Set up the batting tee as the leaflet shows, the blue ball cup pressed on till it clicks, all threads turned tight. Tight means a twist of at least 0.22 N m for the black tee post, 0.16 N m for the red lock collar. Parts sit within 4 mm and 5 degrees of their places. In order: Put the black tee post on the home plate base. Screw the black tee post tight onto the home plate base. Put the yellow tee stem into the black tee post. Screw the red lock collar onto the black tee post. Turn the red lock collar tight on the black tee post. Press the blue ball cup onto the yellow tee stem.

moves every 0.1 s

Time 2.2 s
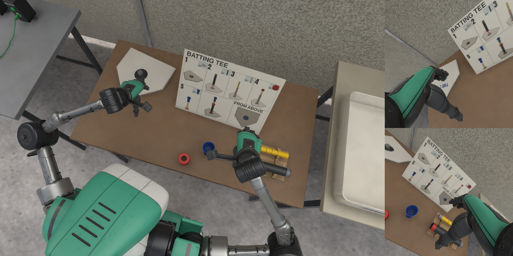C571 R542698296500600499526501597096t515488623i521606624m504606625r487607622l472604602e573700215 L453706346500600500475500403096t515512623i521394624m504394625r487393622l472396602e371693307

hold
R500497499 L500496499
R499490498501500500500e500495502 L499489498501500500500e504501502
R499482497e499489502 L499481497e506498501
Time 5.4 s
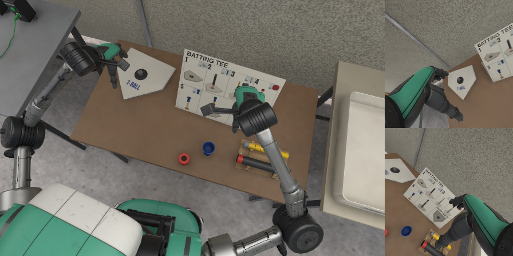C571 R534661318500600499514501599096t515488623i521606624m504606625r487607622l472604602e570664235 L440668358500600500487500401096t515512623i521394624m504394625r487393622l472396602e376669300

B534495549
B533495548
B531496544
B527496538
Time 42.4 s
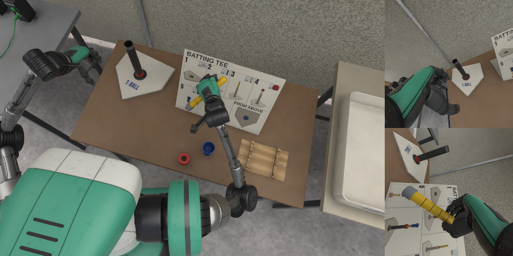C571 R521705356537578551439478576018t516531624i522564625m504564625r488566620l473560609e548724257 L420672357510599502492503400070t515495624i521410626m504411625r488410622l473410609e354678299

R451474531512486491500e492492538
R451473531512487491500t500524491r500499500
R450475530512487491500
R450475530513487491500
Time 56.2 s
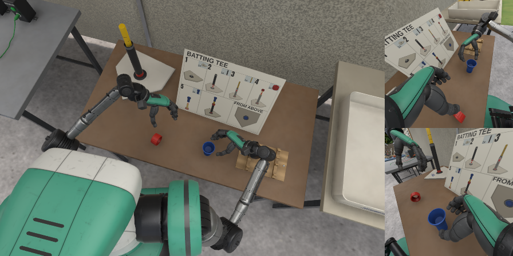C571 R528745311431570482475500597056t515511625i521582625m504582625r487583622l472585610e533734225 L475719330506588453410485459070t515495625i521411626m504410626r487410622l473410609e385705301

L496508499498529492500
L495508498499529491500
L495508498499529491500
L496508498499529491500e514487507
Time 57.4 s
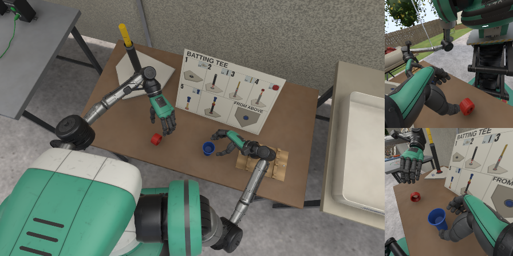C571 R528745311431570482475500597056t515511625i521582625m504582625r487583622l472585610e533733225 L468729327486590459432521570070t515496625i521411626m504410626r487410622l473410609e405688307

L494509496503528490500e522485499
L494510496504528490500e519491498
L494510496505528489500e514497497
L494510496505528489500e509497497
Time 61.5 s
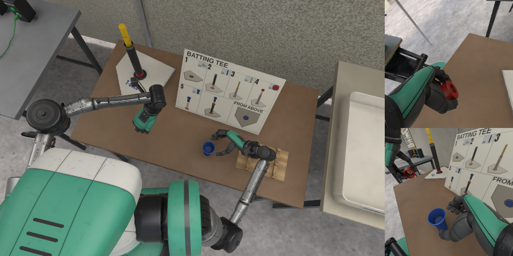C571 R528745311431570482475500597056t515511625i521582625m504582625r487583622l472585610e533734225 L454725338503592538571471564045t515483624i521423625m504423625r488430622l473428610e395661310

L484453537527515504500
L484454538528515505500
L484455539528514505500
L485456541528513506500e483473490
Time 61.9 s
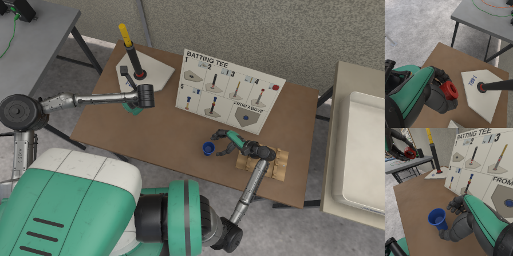C571 R528745311431570482475500597056t515511625i521582625m504582625r487583622l472585610e533734225 L448704355511571570584456532045t515483624i521423625m504423625r488430622l473428610e388648307

L485458543528512507500e486476490
L486459544527512508500e487479490
L486461546527513508500e488483491
L486462548527513509500t500481496
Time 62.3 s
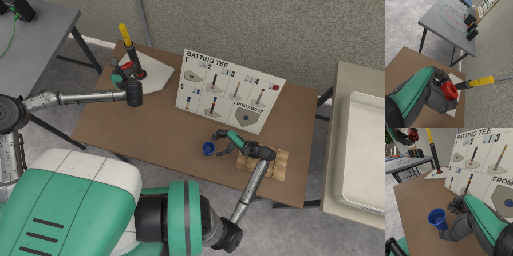C571 R528745311431570482475500597056t515511625i521582625m504582625r487583622l472585610e533733225 L442686375520540589591459498045t515483624i521423625m504423625r488430622l473428610e382639303

L486464549526512511500
L487465551526512512500
L488469554524513513500
L489476553522512514500
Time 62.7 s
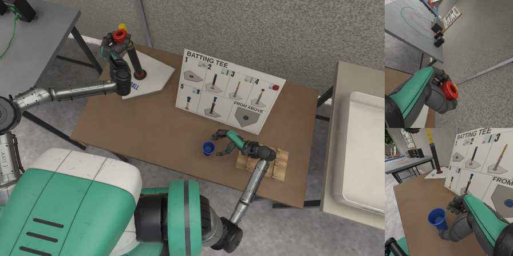C571 R528745311431570482475500597056t515511625i521582625m504582625r487583622l472585610e533733225 L438670396533511594593480470045t514483624i521424625m504423625r488430622l473428610e380637302

L491491542517510512500
L494504529511507509500
L497508515505503505500
L499504505
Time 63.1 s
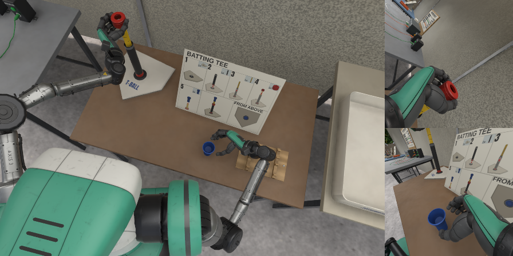C571 R528745311431570482475500597056t515511625i521582625m504582625r487583622l472585610e533733225 L435668410542500591591500458045t514483624i521424625m504423625r488430622l473428610e381641304

hold
hold
L500504501500500499500e497507502
L500508502499500498500e495512504
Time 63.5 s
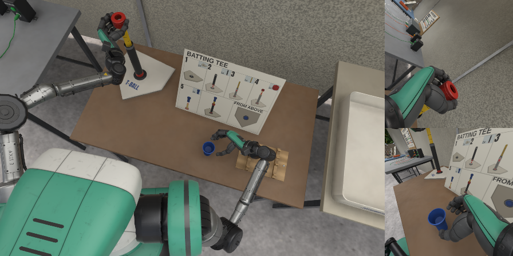C571 R528745311431570482475500597056t515511625i521582625m504582625r487583622l472585610e533734225 L436669410542499591591499458045t514483624i521424625m504423625r488430622l473428610e381643305

L499509503e495514504
L499507502500500499500e497510503
L499515501e500512504
L500522500
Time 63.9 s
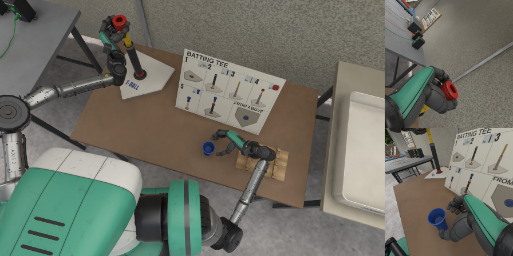C571 R528745311431570482475500597056t515511625i521582625m504582625r487583622l472585610e534734225 L435674411542500591591498458045t514483624i521424625m504423625r488430622l473428610e380648306

L500528499
L501534499e502520505
L501529500e499524505
L500525500e499521504
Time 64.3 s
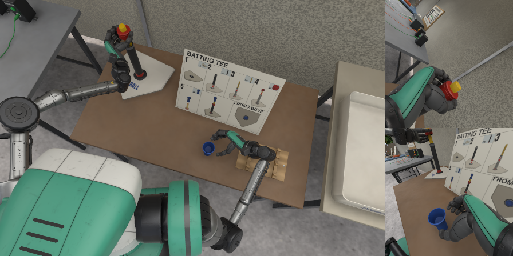C571 R528745311431570482475500597056t515511625i521582625m504582625r487583622l472585610e533734225 L436686411542500591591498458045t514483624i521424625m504423625r488430622l473428610e381656308

L499514499
hold
hold
hold
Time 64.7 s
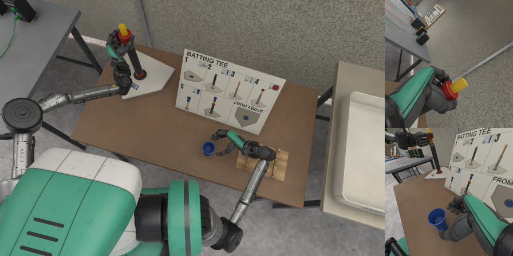C571 R528745311431570482475500597056t515511625i521582625m504582625r487583622l472585610e534734225 L435690410542499591591498458045t514483624i521424625m504423625r488430622l473428610e381659309

Lt501482497i500511499m501507499
L500502500500500501500t501486498i500509499m501506499
L500504500500500502500t501488498i500508499
L501505500500500502500t501490499i500507499m500506499
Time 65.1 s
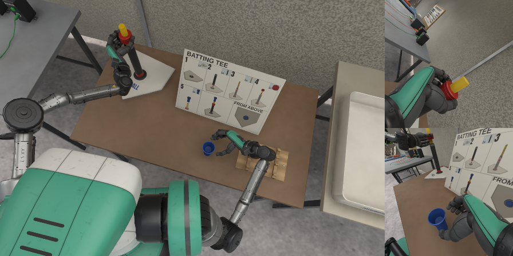C571 R528745311431570482475500597056t515511625i521582625m504582625r487583622l472585610e533734225 L436691411542500591591499458045t514484624i521424626m504423625r488430622l473428610e381659309

L501505500500500502500t501491499m500505499
L500505500i499506499
L500505500t500491499m500504499
L500505500i499505499
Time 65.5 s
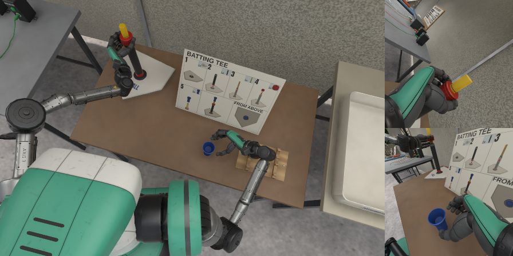C571 R528745311431570482475500597056t515511625i521582625m504582625r487583622l472585610e533734225 L436693411542501591591501458046t515484624i521424625m504423625r488430622l473428610e382660309

L500505500t500492499
L500505499
L500505499m500503500r500501500
L500506500
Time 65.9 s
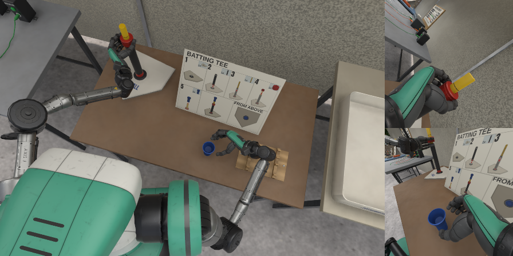C571 R528745311431570482475500597056t515511625i521582625m504582625r487583622l472585610e533734225 L436695411542501591591501458046t514485624i521424625m504424625r488429622l473428610e382661309

L501506500i500504500
L501505500
L500504499t501492499
L500505499r500502499
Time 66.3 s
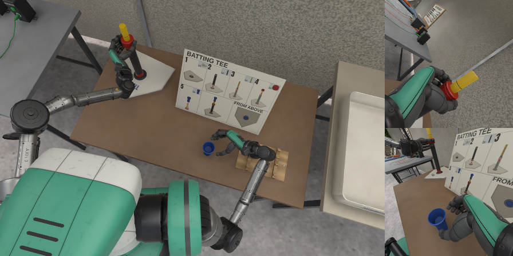C571 R528745311431570482475500597056t515511625i521582625m504582625r487583622l472585610e534734225 L436698411542501591591501458046t514485624i521424626m504423626r488429622l473428610e383663310

L500505499e498508500
L501505500e497510500
L500505500e497509500
L501506500e499507500
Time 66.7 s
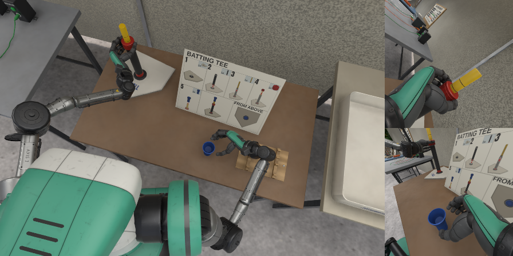C571 R528745311431570482475500597056t515511625i521582625m504582625r487583622l472585610e533734225 L436700411542501591591501458046t515484624i521423626m504423626r488429622l473428610e382666310

L501504500
L501503499
hold
L500500500
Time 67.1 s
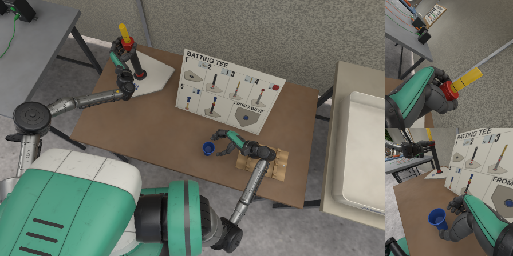C571 R528745310431570482475500597056t515511625i521582625m504582625r487583622l472585610e533734225 L435701411542500591591501458046t516484624i521423626m504423626r488429622l473428610e382667310

hold
L501500500
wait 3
R496505499 L501499500t499494500r500501500
R491511498 Lt500498500i500502500m500501500
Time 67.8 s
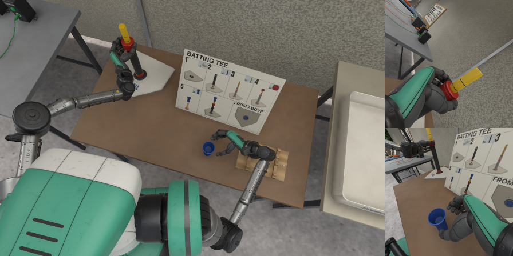C571 R528745311431570482475500597056t515511625i521582625m504582625r487583622l472585610e533734224 L436701411542501591591501458046t515484624i521423626m504423626r488429622l473428610e382667310

R488513497 L501498500t500501500i500499500m500499500r500499500
R488513497 Ll500499500
R488513496499500500500 Lt500502500i500498500m500498500r500498500l500497500
R489511496 L500499498t500503500i500498500m500498500r500498500l500496500
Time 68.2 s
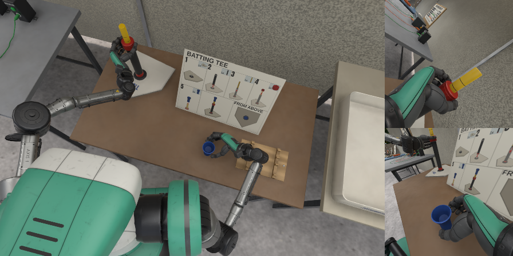C571 R523751309431570482475500597056t515511625i521582625m504582625r487583622l472585610e529735222 L436700411542501591591501458049t515485624i521422626m504422626r487428622l473428610e382667310

R494506498 L501500484500499500500t500505500i500495500m500495500r500495500l500494500
L503502475500498500500t500509500i500490499m500490499r500490500l500485500
L515502494500498500500t500508500i500489499m500490498r500483499
R500500499 L526501524501498499500m500493498
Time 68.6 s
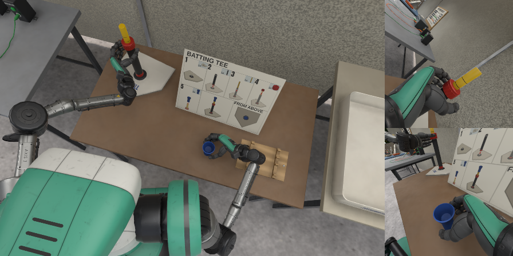C571 R521753309431570481475501597056t515511625i521582625m504582625r487583622l472585610e528735221 L436701405540501592592501460065t515492624i521412625m504412626r487420622l472415610e382667310

L522501545501498499500i500497500r500493500l500496499
L508501548m500502500r500499500
L490500532500499500500i500503500m500503500r500501500e513517499
L476500510500498499500i500504501m500504501e486507499
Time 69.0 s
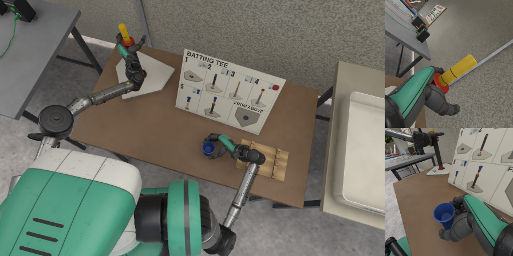C571 R521753309431570481475501597056t515511625i521582625m504582625r487583622l472585610e528735221 L440701422537500593593501463074t515496624i521407625m504407624r487410621l473408608e395675310

L468501484i500504501e461493499
L469500464
L482501454
R499499500 L498500457t500496501
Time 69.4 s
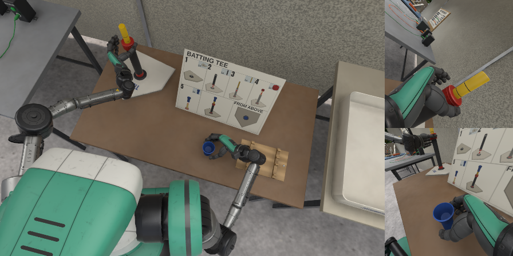C571 R521753309431570481475501597056t515511625i521582625m504582625r487583622l472585610e528735221 L431702410536500593593500464075t515500624i521410626m504410625r487410621l472408608e379671309

L517500476t500494501
L530500499t500498500
L531501526
L524501544t500501500
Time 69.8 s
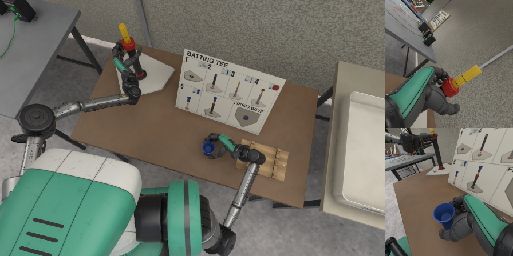C571 R521753309431570481474501597056t515511625i521582625m504582625r487583622l472585610e528735221 L438702406535500594594500465072t515495625i521408625m504408625r487410621l472408608e385673310

L512500546i500505500m500505500
L494500537i500506500m500502500
L480500516l500503501
L470500493
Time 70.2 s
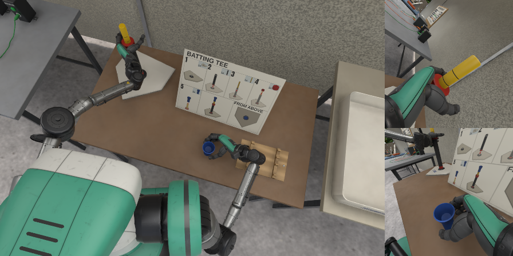C571 R521753309431570481475501597056t515511625i521582625m504582625r487583622l472585610e528735221 L439702422536500593593500464070t515496625i521412625m504411625r487410621l472408608e394677310

L468500470i500499500e451482498
L475501455500500500500l500499500e452481495
L492500455t500496500
L510500466t500494500
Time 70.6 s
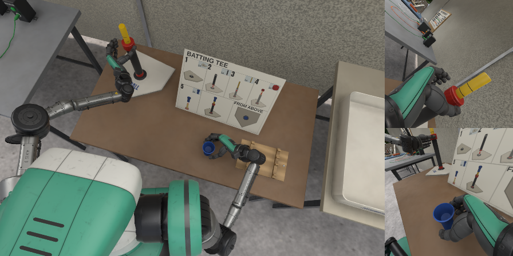C571 R521753309431570481475501597056t515511625i521582625m504582625r487583622l472585610e528735221 L431703409536500593593500464074t515500624i521411625m504411625r487410621l472408608e378671309

L526500492
L533500517t499500500
L526500538t500501500
L518500547
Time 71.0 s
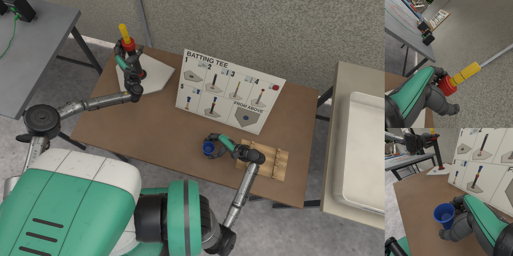C571 R521753309431570481474501597056t515511625i521582625m504582625r487583622l472585610e528735221 L439703409535500594594500465074t515495624i521406625m504406625r487410621l473408608e389674310

L499500540i500505501
L484499525i500504501l500503501
L473500500
L467500476i500500499
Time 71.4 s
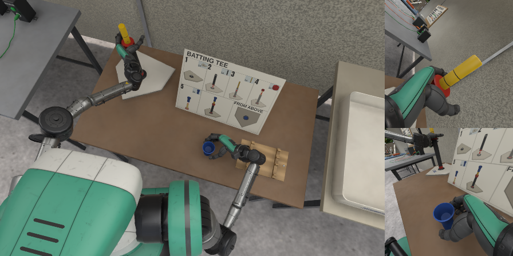C571 R521753309431570481475501597056t515511625i521582625m504582625r487583622l472585610e528735221 L439703422537500593593500463070t515497624i521412626m504411625r487410621l473409608e392676310

L472499459i500499500e452477497
L483499453e463478495
L492499468t499495501i500499500
L497500487t500494501
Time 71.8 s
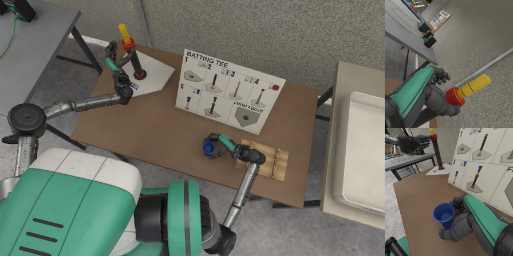C571 R521753309431570481474501597056t515511625i521582625m504582625r487583622l472585610e528735221 L430702406536500593593500464071t515497624i521411626m504411625r487410621l473409608e377669309

Lt500498500
Lt500501500
Lt500501500
Lt500501500
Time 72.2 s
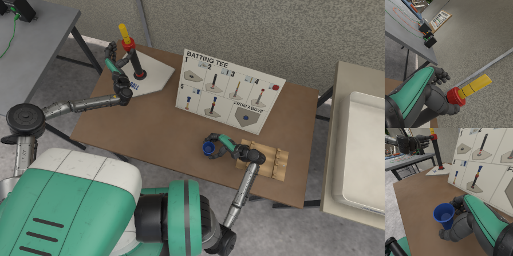C571 R521753309431570481475501597056t515511625i521582625m504582625r487583622l472585610e528735221 L430703405536500593593500464070t515495625i521411625m504411625r487410621l473409608e376669309

hold
hold
hold
L512499494
L525499493
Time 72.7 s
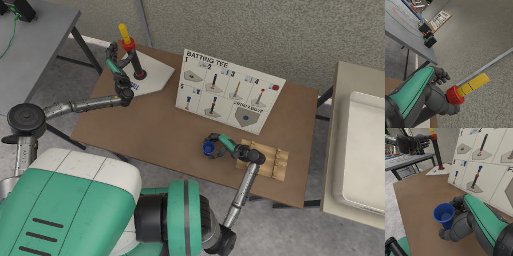C571 R521753309431570481475501597056t515511625i521582625m504582625r487583622l472585610e528735221 L433702404536500593593500464070t515496625i521411625m504411625r487410621l473409608e377669309

L532500510
L529500532
L520500546m500501500
L507499546500501500500i500504501m500504500
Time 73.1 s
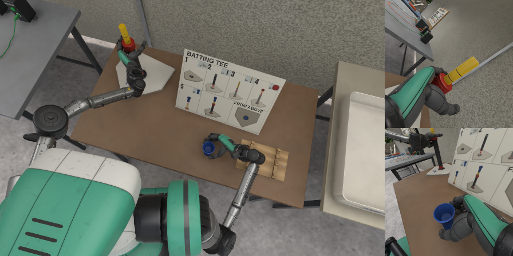C571 R521753309431570481474501597056t515511625i521582625m504582625r487583622l472585610e528735221 L441703417535500594594500465071t515496625i521409625m504410625r487410621l473408608e392674310

L488499530i500504501m500501500
L475499509i500503501
L468500483i500501500
L468499464
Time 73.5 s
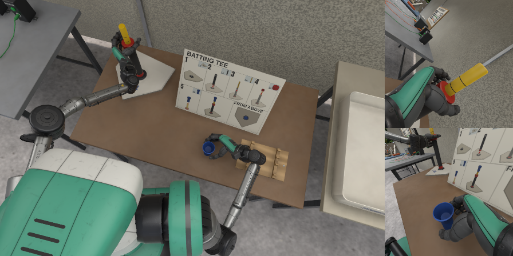C571 R521753309431570481475501597056t515511625i521582625m504582625r487583622l472585610e528735221 L434703417536500593593500464073t515499624i521412626m504411625r487410621l473409608e389674310

L482499455i500499499
L498499457t500495501i500499500
L517499475t500492501
L530499499t500498500
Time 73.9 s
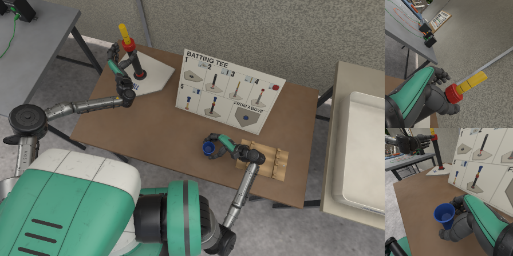C571 R521753309431570481474501597056t515511625i521582625m504582625r487583622l472585610e528735221 L435702404536500593593500464069t515495625i521411626m504411625r487410621l473409608e378670309

L532500526
L524501543
L511500546t500501500i500504500
L494499537500501500500i500505500
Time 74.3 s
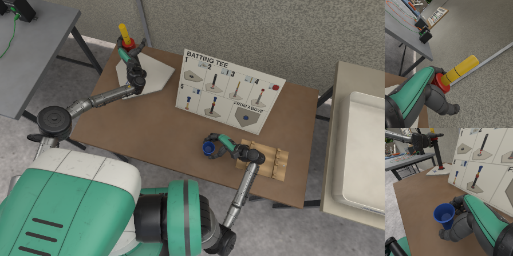C571 R521753309431570481474501597056t515511625i521582625m504582625r487583622l472585610e528735221 L441703418535499594594500465071t515495624i521409625m504410625r487410621l473408608e394676310

L479499516i500504500
L469500492
L468500469i500499500
L475499455t500498500
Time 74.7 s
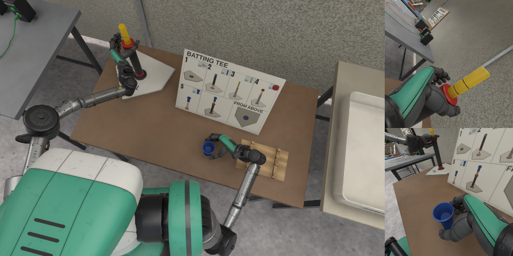C571 R521753309431570481475501597056t515511625i521582625m504582625r487583622l472585610e528735221 L432703414536500593593500464074t515500624i521412625m504411625r487410621l473409608e385674310

L492499456
L510499467t500493500
L527499491t500496500
L533500516t500499500
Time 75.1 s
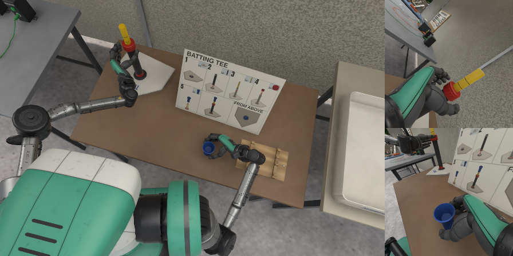C571 R521753309431570481474501597056t515511625i521582625m504582625r487583622l472585610e528735221 L435702404536499593593500464069t515495624i521411625m504411625r487410621l473409608e379672309

L527500538t500501500
L517500548
L499499541i500505501m500504500
L483499525i500504501m500501500l500502501
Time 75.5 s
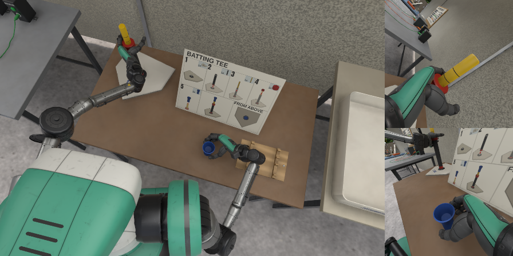C571 R521753309431570481475501597056t515511625i521582625m504582625r487583622l472585610e528735221 L440702422536499593593500464070t515495624i521410625m504411625r487410621l473408608e395678310

L472500500l500503501e475491501
L467500476i499500500l499500500
L472500459i500499500l500499500
L484499454t500497501
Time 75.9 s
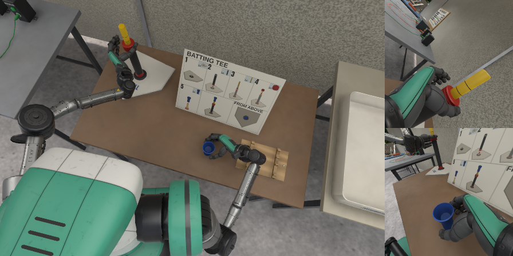C571 R521753309431570481475501597056t515511625i521582625m504582625r487583622l472585610e528735221 L431703411536500593593500464074t515500624i521411626m504411625r487410621l472408608e381673310

L502499475t500495501
L515499502t500494501
L516500510t500499500
L507501505
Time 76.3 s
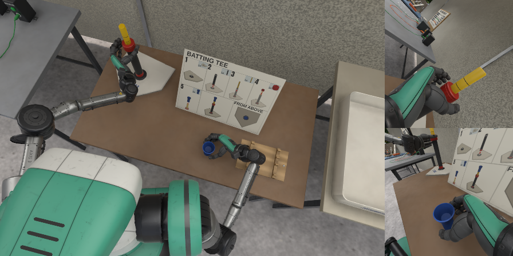C571 R521753309431570481475501597056t515511625i521582625m504582625r487583622l472585610e528735221 L435703409536500593593500464069t515495625i521411626m504411625r487410621l473409609e381673310

hold
hold
L499500499t500498500i500501500m500503500r500504500l500502500
L500501500t500492500i500507500m500508500r500509500l500508500
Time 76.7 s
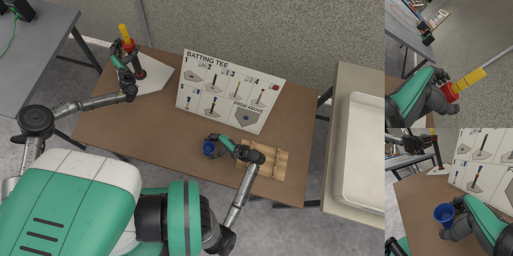C571 R521753309431570481475501597056t515511625i521582625m504582625r487583622l472585610e528735221 L435703409536499593593500464069t515495625i521411626m504412625r487411621l473410609e382673310

Lt500489500i500510500m500512500r500513500l499511500
Lt500489500i500510500m500512500r500512500
Lt500490500i500511500m500510500r500510500l499508499
Lt500502500i500505500m500500499r500505500l500505500
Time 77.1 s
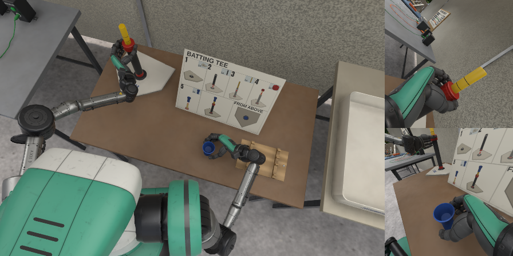C571 R521753309431570481475501597056t515511625i521582625m504582625r487583622l472585610e528735221 L435703409536499593593500464048t515486625i521423626m504423626r487426621l472424609e382673310

L500500500500504500500t500501499i500501499m500501499r500504500l500505500
L499500500500508500500t501483497i500508498m500505498
L498499501500512500500t502466492i499518496m500511498l500501500
L498499501500515500500t504456485i499524494m500514497
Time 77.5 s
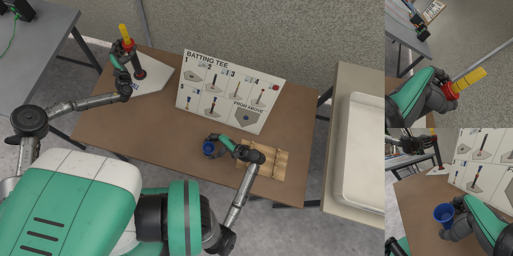C571 R521753309431570481475501597056t515511625i521582625m504582625r487583622l472585610e528735221 L435703410548499588588500452045t515484624i521424625m504423625r487429621l472427609e377672309

L498499501500516500500i499524494
L498500501500516500500t505456484i500527493m501516496r500506499l500502500
L498500501500512500500m501517496
L499500500500507500500l500502500
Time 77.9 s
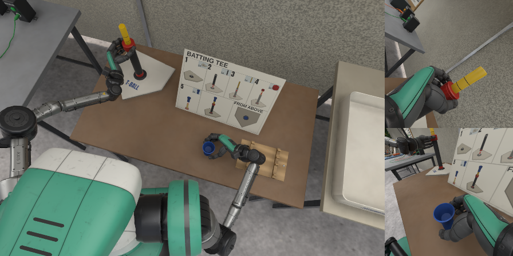C571 R521753309431570481475501597056t515511625i521582625m504582625r487583622l472585610e528735221 L435703410563499578578501437045t515484624i522424625m504424625r487430621l473428609e370670307

L500499500500505500500t504457485i499525494m500515496
L500499500500505500500t503460487i498523495
L500499500500505500500t503463489i498521495m500513497
L500499500500505500500t503466490i499520495m501512497r501503500
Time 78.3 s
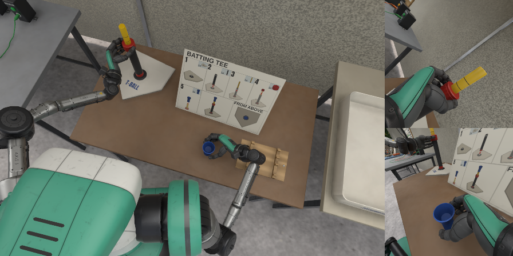C571 R521753309431570481475501597056t515511625i521582625m504582625r487583622l472585610e528735221 L434703410567500574574501433045t515484625i520424625m503424625r487431621l473429609e368669306

L500500500500505499500t503469491i500518496
L500500500500506499500t502470492m501511497r500502500
L500499500500506500500t502471493i499517497m500511498
L500499500500505500500t502469492i499518497r500503499
